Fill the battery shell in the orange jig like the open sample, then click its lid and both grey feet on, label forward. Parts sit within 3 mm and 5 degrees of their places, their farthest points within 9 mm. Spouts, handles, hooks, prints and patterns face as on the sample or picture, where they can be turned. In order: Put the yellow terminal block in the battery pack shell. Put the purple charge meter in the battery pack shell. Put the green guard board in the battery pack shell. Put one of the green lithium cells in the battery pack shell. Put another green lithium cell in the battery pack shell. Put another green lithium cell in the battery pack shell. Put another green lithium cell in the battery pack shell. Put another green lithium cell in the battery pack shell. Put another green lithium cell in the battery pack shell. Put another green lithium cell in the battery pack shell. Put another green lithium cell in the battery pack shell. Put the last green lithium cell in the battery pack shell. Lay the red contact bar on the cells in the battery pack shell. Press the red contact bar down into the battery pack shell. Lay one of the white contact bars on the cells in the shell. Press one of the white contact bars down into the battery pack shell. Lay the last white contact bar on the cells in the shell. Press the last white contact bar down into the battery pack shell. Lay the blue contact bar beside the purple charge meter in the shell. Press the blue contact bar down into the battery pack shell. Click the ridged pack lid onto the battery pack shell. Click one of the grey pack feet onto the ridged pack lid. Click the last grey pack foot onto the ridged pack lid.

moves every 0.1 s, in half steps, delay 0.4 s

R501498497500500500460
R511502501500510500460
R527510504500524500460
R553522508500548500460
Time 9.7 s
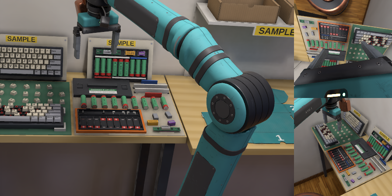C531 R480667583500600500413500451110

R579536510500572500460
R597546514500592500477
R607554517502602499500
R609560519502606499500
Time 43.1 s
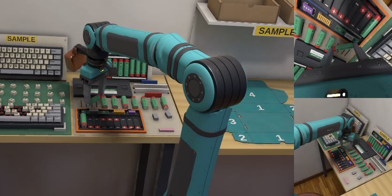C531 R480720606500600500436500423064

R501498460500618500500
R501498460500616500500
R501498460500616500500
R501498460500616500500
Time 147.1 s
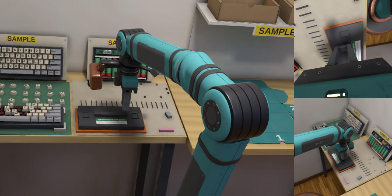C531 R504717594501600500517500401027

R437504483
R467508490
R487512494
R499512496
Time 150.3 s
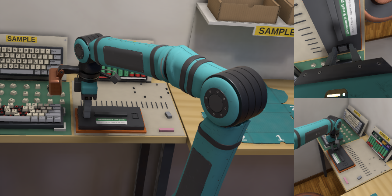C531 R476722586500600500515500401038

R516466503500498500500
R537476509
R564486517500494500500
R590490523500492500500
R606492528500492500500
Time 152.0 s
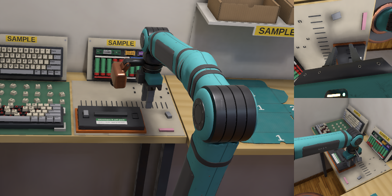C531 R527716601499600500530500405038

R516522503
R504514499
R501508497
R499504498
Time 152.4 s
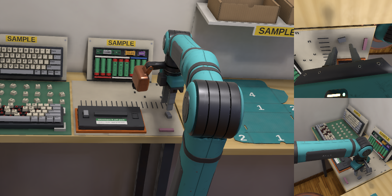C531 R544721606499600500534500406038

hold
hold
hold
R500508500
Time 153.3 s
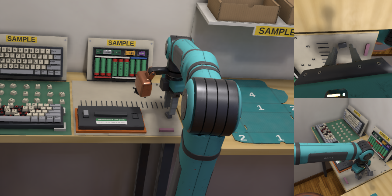C531 R545724607500600500535500406038

hold
hold
hold
R501498497500502500462
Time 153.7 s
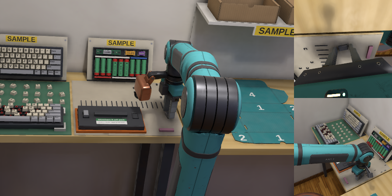C531 R545728607500600500534500406038

hold
hold
hold
hold
hold
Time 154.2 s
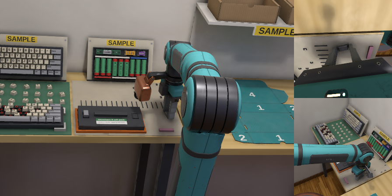C531 R545728607500600500534500406038

R499494498
R499480498
R497462497
R489452491500502500500
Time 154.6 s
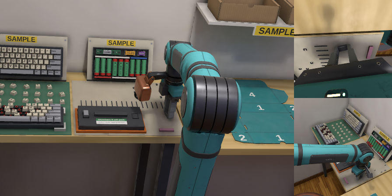C531 R545728607500600500534500406027

R474450485500504500500
R452460476500508500500
R434470465500512500500
R419482459501516502500
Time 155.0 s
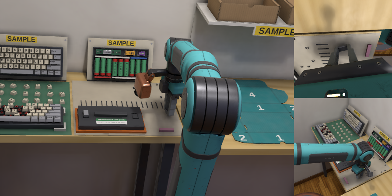C531 R545725607500600500534500406027

R414490455501516502500
R414496457501516502500
R419500457501516502500
R434502467501514502500
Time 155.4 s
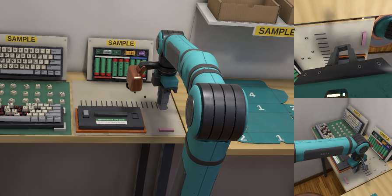C531 R536718602501600500528500404027

R452504476
R474508485499504503500
R489512493
R499512496
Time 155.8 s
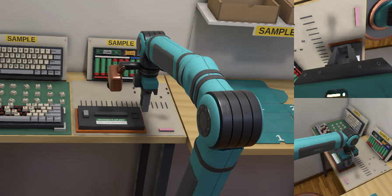C531 R519718594501600500517500402027

R501508497
R501504497
hold
hold
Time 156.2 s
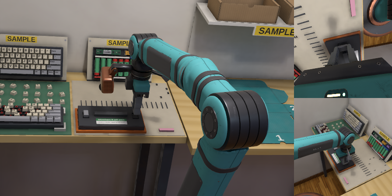C531 R516719593500600500516500401027

hold
R500502500
R500504500
R502506499
R501506497
R501510497
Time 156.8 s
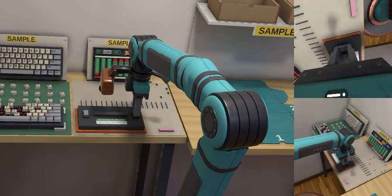C531 R516720593500600500516500401027

R499514498
R502518499
R502526499
hold
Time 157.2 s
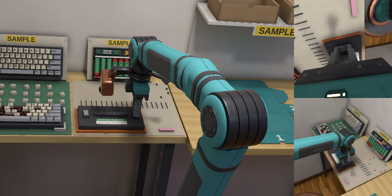C531 R516721593500600500516500401027

hold
R501524497
hold
hold
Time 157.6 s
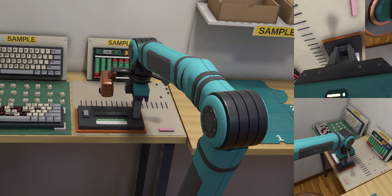C531 R516722593499600500516500401027

R501514497
R501504497
R501498497
R502494499
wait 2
R501494497500500500540
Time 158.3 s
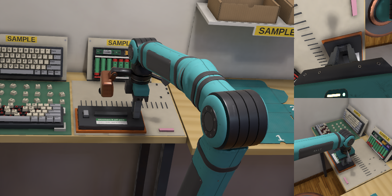C531 R516722593500600500516500401027

R501494497500500500540
R501494497500502500535
hold
R500496500
R502482499
R501464497
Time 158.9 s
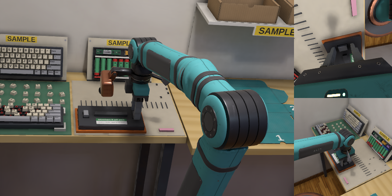C531 R516722593500600500516500401066

R501436491
R503416484
R505402471
R508404460
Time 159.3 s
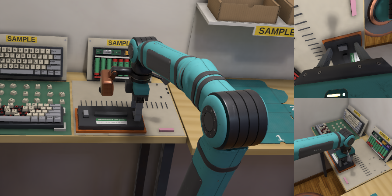C531 R516721593500600500515500401070

R508420453
R506442456
R505468471
hold
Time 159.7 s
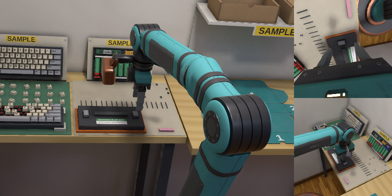C531 R516708591500600500515500401070

R501496496
hold
hold
hold
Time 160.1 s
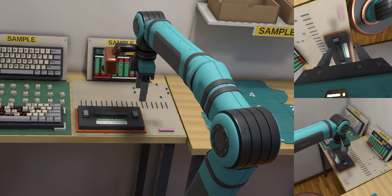C531 R518696583500600500515500401070

hold
hold
hold
hold
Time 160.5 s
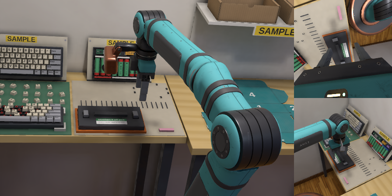C531 R517696583500600500515500401070

hold
hold
hold
hold
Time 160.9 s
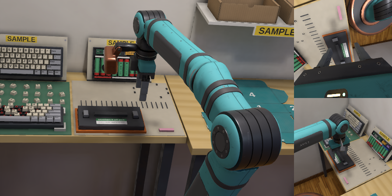C531 R517696583500600500515500401070

hold
hold
hold
hold
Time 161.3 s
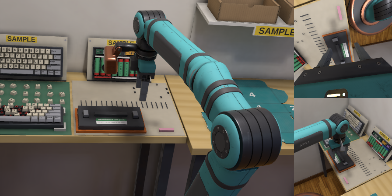C531 R517696583500600500515500401070

done
